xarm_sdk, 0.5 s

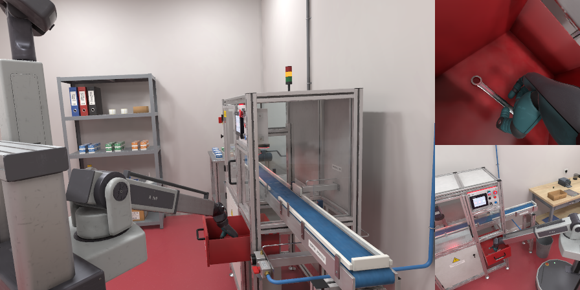R 814 119 632, -19 17 -97, 70 -67 -26, 7, tips 17 29 104, 17 67 106, 6 36 86, -9 32 78, -18 32 70. Camera -377 -820 1397, 77 63 -13, 63 -78 -5
arm.set_servo_cartesian([813.5, 118.9, 632.0, -165.0, 0.6, 46.5])
arm.set_gripper_position(66)
arm.move_thumb(17.4, 29.3, 104.1)
arm.move_index(17.5, 67.2, 105.7)
arm.move_middle(6.4, 35.8, 86.3)
arm.move_ring(-8.5, 31.7, 77.8)
arm.move_little(-17.9, 31.6, 69.8)

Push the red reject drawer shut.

arm.set_servo_cartesian([811.8, 121.0, 727.4, -165.4, -0.2, 46.5])
arm.set_gripper_position(271)
arm.move_thumb(14.9, 13.0, 109.7)
arm.move_index(15.0, 83.1, 110.7)
arm.move_middle(6.3, 36.0, 86.6)
arm.move_ring(-8.5, 31.5, 77.1)
arm.move_little(-17.4, 31.9, 70.2)
